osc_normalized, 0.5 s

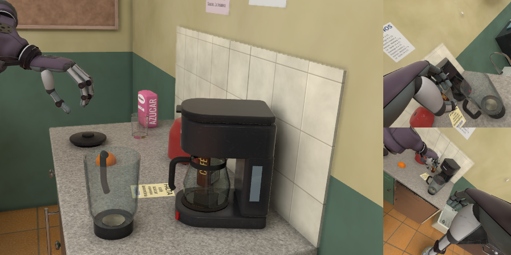R 515 -340 1342, 0 0 -100, 77 64 0, 114, tips 15 -24 137, 21 109 141, 4 109 141, -13 110 136, -28 111 118. L 676 42 1214, 42 11 -90, -88 -18 -44, 32, tips 15 -19 140, 21 -66 140, 4 -66 140, -12 -66 136, -27 -68 121. Camera 1288 -831 1496, -30 90 -31, 94 33 4

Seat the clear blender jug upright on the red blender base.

[0.001, -0.002, 0.000, 0.000, 0.000, 0.000, -1.00, 0.000, 0.000, 0.000, 0.000, 0.000, 0.000, 0.000, 0.000, 0.000, 0.000, 0.000, 0.000, 0.000, 0.000, 0.000, 0.304, -0.292, -0.323, 0.014, -0.166, 0.066, 0.43, 0.000, 0.000, 0.000, 0.000, 0.000, 0.000, 0.000, 0.000, 0.000, 0.000, 0.000, 0.000, 0.000, 0.000, 0.000]
